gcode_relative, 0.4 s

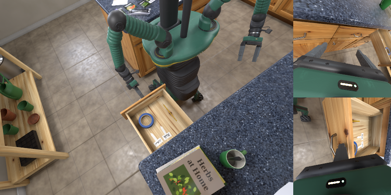R 174 -480 95, 67 11 -73, 72 11 68, 0. L 412 248 180, 53 -52 -67, -43 -85 32, 110. Base. Camera 639 -594 1006, -43 14 -89, 54 83 -13

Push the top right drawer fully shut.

T1 G91 G1 X80.5 Y1.2 Z0.0
T2 G91 G1 X-0.2 Y0.3 Z0.0
